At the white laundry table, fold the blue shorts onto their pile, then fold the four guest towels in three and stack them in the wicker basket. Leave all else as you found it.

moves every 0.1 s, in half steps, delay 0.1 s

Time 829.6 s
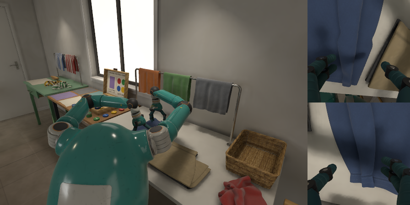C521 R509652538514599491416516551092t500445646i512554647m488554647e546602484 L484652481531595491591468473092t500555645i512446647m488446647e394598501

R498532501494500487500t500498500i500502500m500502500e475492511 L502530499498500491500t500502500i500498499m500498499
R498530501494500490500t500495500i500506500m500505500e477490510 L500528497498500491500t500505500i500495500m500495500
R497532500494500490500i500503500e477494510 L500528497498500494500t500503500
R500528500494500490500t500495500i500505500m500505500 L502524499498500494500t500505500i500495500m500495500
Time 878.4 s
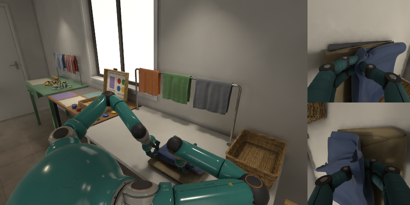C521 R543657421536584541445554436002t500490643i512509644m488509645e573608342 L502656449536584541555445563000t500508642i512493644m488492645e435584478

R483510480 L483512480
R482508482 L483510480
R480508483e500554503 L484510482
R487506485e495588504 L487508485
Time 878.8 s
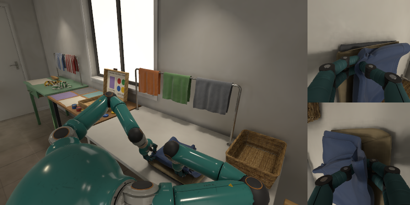C521 R539659417536584541445555436002t500490643i512509644m488509645e573610341 L499659445536584541555445563000t500508642i512494644m488492645e436585477

R495506488500502500500e496560501 L492504491
Re498518501
R500498500
L500502500
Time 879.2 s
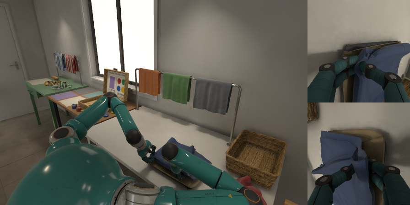C521 R538660415536584541445555437002t500490643i512509644m488509645e573622342 L497660443536584541555445563000t500508642i512494644m488493645e437586477

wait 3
Rt500523487i500484492m500483492 Lt500480489i500516492m500516492
Rt500507496i500497498m500496498 Lt500495497i500502498m500503498
Rt500491501i500511501m500510501 Lt500512502i500487501m500488501
Rt500485502i500514502m500514502 Lt500517503i500483502m500484502
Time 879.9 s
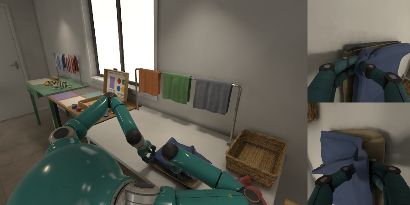C521 R538660415536584541445554437004t500489643i512511645m488510645e573622342 L497660443536584541555445563000t500508642i512493645m488492645e437586477

Rt500484503i500515502m500515502 Lt500520504i500481502m500482502
Rt500489502i500509501m500510501 Lt500512502i500490501m500490501
Rt500496500i500503500m500504500 Lt500504501m500496501
Rt500500499m500500499 Lt500499500
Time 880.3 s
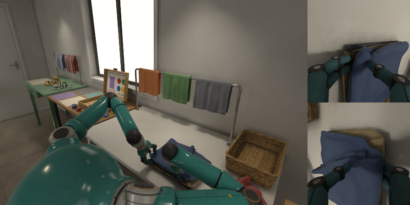C521 R538660415536584541445554437034t500474646i512525647m488525647e573622342 L497660443536584541555446563034t500527646i512475646m488475646e437586477

R497500497498500501500t500501500i500499500m500499500 L497500497498500501500i500501500m500501500
R493500492494500505500t500501500m500499500 L496500493495500504500
R491500489492500507500 L494500490492500507500e496492501
R490500488491500508500 L492500491492500507500e497490497
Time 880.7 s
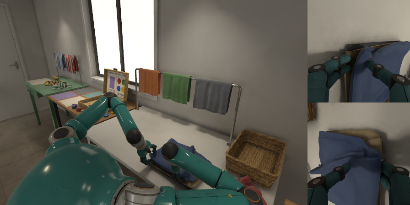C521 R537660414534586539443551435033t500475645i512524646m488524647e573621342 L496660442534586539556448564032t500525646i512476646m488476647e437586477

R488500486491498508500 L492500491492500507500
R488498486491498508500t500499500i500501500m500501500 L491500489491500508500t500501500i500499500m500499500
R488498486491500508500t500498500i500502500m500502500 L490500488491500508500t500502500i500498500m500498500
R485500486489500509500t500499500i500501500m500501500 L490500488491500508500t500501500i500499500m500499500
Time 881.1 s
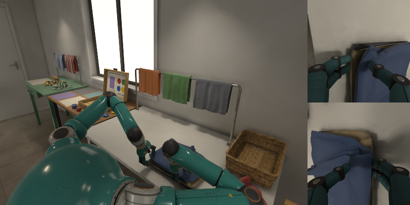C521 R535660411529590533441544432033t500474645i512524646m488524646e573620342 L494660439529590533559456567033t500526646i512476646m488476647e436584477

R484500485489500509500t500498500i500502500m500502500 L488498486491500508500t500502500i500497500m500498500
R483500480488500510500t500499500i500501500m500501500 L486498483491500508500t500501500i500499500m500499500
R483500480488500510500t500498500i500502500m500502500 L487498482491500508500t500502500i500498500m500498500
R484498482488500510500t500499500i500501500m500501500 L488498484491500508500t500501500m500499500
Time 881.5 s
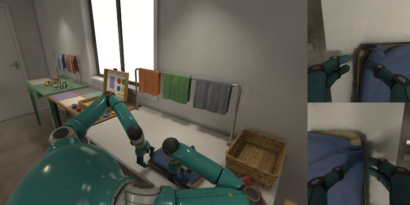C521 R531660407522594525438533429036t500473645i512526647m488526647e573620343 L491660436524593527561464570037t500527646i512474646m488474647e435584477

R488498486489500509500t500498500i500502500m500502500 L492498491491500508500t500502500i500498500m500498500
R495498494492500507500t500499500i500501500m500501500 L495496497492500507500t500501500i500499500m500499500
R499494498495500504500t500498500i500502500m500502500 L497492500t500502500i500498500m500498500
R500488500497500503500t500499500i500501500m500501500e503480497 L498488501498500501500t500501500i500499500m500499500
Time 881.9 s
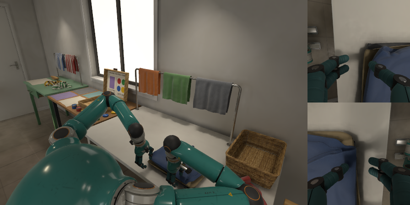C521 R529659404516597519437525427040t500471646i512528647m488528647e573619344 L489659434519596522563471572040t500529646i512472646m488472647e434584478

R502480499t500498500i500502500m500502500e502472499 L498480504498500501500t500502500i500498500m500498500
R506474500498500501500t500499500i500501500m500501500 L498474507t500501500i500499500m500499500
R506468500t500498500i500502500m500502500e503474495 L499468508498500501500t500502500i500498500m500498500
R507464502t500499500i500501500m500501500e502458493 L499464511t500501500i500499500m500499500
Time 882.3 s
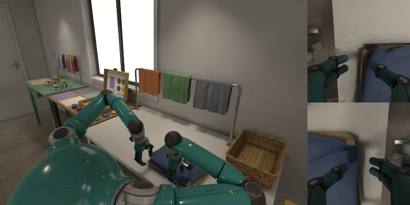C521 R529654404515597517436523426043t500469646i512529647m488529647e573615343 L489654435518596521563472572043t500531646i512471646m488471647e432582478

R508460503498500501500t500498500i500502500m500502500e500456494 L499460514t500502500i500498500m500498500
R510456505t500499500i500501500m500501500 L500458516498500501500t500501500i500499500m500499500
R512454508t500498500i500502500m500502500 L503454519t500502500i500498500m500498500
R515454508498500501500t500499500i500501500m500501500e496460498 L504454520t500501500i500499500m500499500
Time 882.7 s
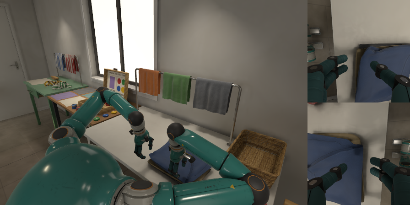C521 R531645405514598517436522426046t500468646i512531647m488531647e573607342 L489645438518596520563473573046t500532646i512469646m488469647e427578478

R518452511t500498500i500502500m500502500e496454495 L504452520t500502500i500498500m500498500
R518454511e497466497 L504454520498500501500m500498500
R513466510e496476498 L504466517e490490498
Le495492497
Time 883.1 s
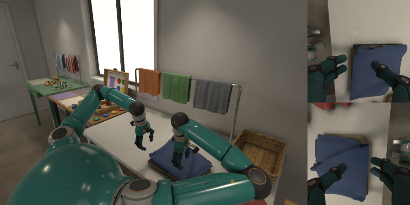C521 R535635407514598516436521426049t500466645i512532647m488532647e572599342 L490635443517597519564474573049t500534646i512468646m488468647e423574478

R500498500
hold
L500498500
B501502500
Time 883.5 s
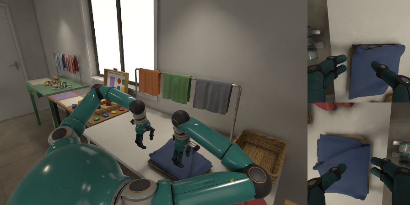C521 R535634407514598516436521426049t500466645i512532647m488533647e572597342 L490635443517597519564474573050t500534646i512468646m488467647e422573478

B502505499
B504510499
B505515499
R500500503 B507520498
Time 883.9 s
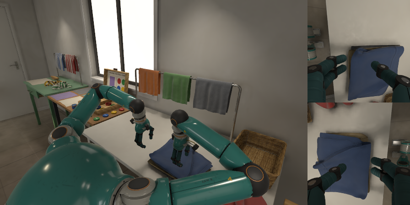C521 R534634410514598516436521426049t500466645i512532647m488533647e571597344 L489634446517597519564474573050t500534646i512468646m488467647e421573480

B508525497
B510528497
B511531497
B511533497
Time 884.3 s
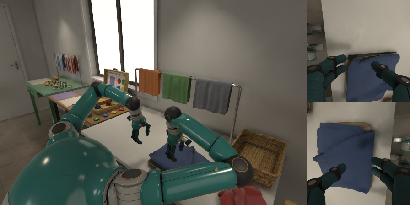C521 R528634419514598516436521427049t500466645i512532647m488533647e565598352 L483634455517597519564474572050t500534646i512468646m488467647e416573489

B512535497
B513536496
B513536496
B512536497
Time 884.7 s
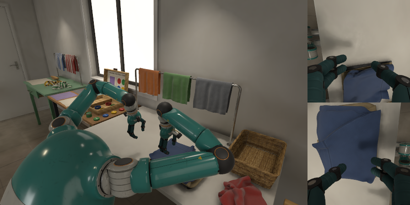C521 R520634432514598516435521427049t500466645i512532647m488533647e557598364 L476634469517597519565474571050t500534646i512468646m488467647e409573503

B511534497
B511533497
B511530497
B509526497
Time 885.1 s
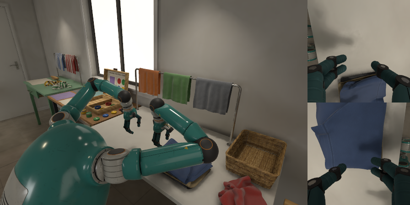C521 R512634445514598516434521428049t500466645i512532647m488533647e548598377 L468634482518597519566474571050t500534646i512468646m488467647e402573517

B508522497
B506519498
B505515499
B503509499
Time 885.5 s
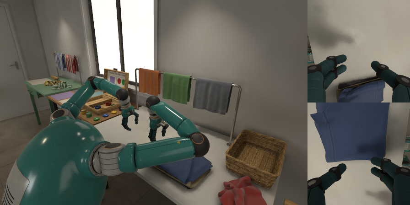C521 R508634453514598515433521428049t500466645i512532647m488533647e542598385 L464634490518597518566474570050t500534646i512468646m488467647e398573527

B502504500
hold
hold
hold
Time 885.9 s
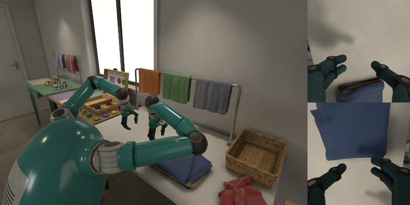C521 R507634454514598515433521428049t500466645i512532647m488533647e541598388 L463634492518597519566474570050t500534646i512468646m488467647e396573529

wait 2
L500502497497502500500
L503504492494506500500
L505506488489512499500e497506503
L508510482485516497500e491506505
